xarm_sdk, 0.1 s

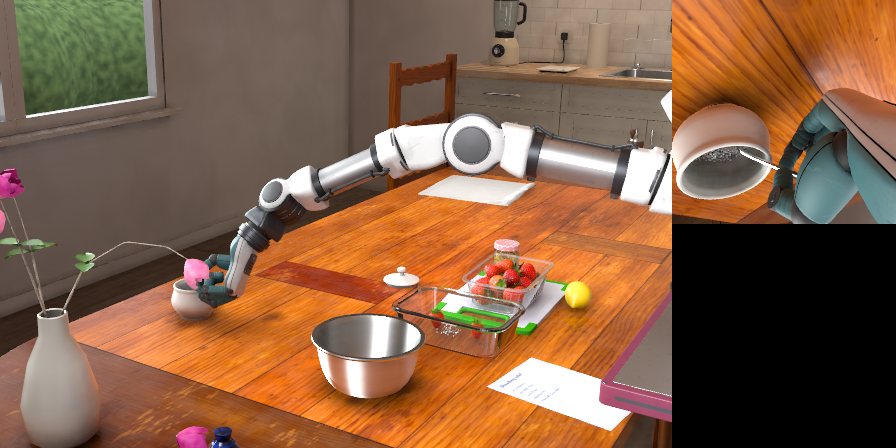R 1146 210 74, 84 46 -29, -47 33 -82, 0, tips 19 37 106, 19 50 108, 7 45 62, -10 43 55. Camera 103 1327 643, 52 -81 -28, -84 -54 0
arm.set_servo_cartesian([1146.0, 210.3, 73.6, -109.8, 29.5, -71.2])
arm.set_gripper_position(0)
arm.move_thumb(18.6, 37.4, 106.0)
arm.move_index(19.3, 50.4, 107.6)
arm.move_middle(6.6, 45.4, 62.2)
arm.move_ring(-10.1, 43.2, 55.3)

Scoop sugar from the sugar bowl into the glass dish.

arm.set_servo_cartesian([1142.3, 209.4, 72.3, -107.0, 22.6, -69.9])
arm.set_gripper_position(5)
arm.move_thumb(18.5, 42.4, 103.4)
arm.move_index(20.3, 45.3, 104.3)
arm.move_middle(6.6, 45.5, 62.2)
arm.move_ring(-10.1, 43.2, 55.2)
